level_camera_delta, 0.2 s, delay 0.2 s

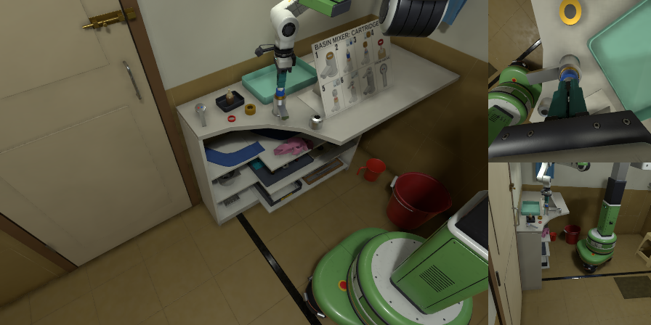R 119 641 937, -1 100 0, -12 0 99, 8. Base. Camera 1587, -3 77 64, 100 4 0

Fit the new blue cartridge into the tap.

R500510500500500500492 B500500500
